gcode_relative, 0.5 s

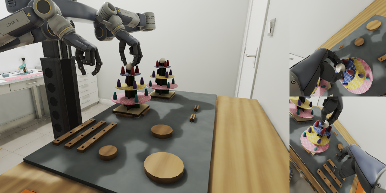R 338 -274 220, 0 0 -100, 94 35 0, 23, tips 15 27 125, 23 65 125, 6 66 125, -10 41 66, -22 39 59. L 423 -106 237, 0 0 -100, -100 -1 0, 26, tips 15 -25 124, 24 -66 125, 6 -67 125, -10 -41 61, -22 -40 55. Base. Camera 784 -797 326, -37 88 -30, 92 39 0

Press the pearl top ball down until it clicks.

T1 G91 G1 X0.0 Y0.0 Z0.0 A0.0 B0.0 C0.0 S23.6
T2 G91 G1 X0.8 Y-0.1 Z-1.7 A0.0 B0.0 C0.0 S29.8
T2 M100 (thumb) -0.1 5.1 0.8
T2 M100 (index) 0.4 -5.3 0.5
T2 M100 (middle) 0.0 -4.2 0.3
